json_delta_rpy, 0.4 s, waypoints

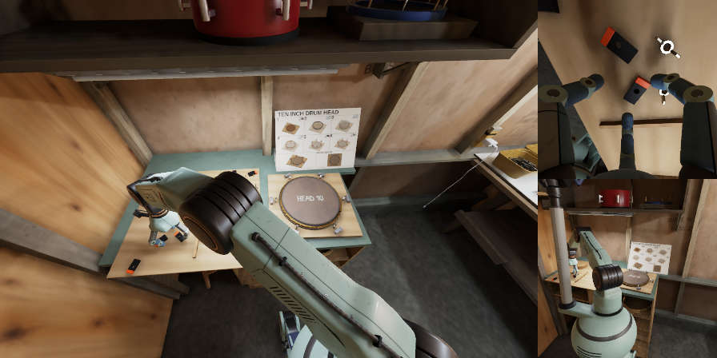R 355 541 49, -11 9 -99, 74 -66 -14, 67, tips 0 -42 146, 36 21 147, -36 21 146. Base. Head -5 50. Camera 49 203 707, 64 -6 -77, -9 -100 0

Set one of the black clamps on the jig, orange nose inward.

{"arm": {"position": {"x": -3.7, "y": 2.0, "z": -25.0}, "grip": 0.48, "thumb": {"thumb_x": 0.0, "thumb_y": -0.1, "thumb_z": 0.0}, "index": {"index_x": 0.0, "index_y": 0.0, "index_z": -0.1}, "middle": {"middle_x": -0.5, "middle_y": 0.6, "middle_z": -0.2}}, "head": {"pan": 0.1, "tilt": 0.0}}
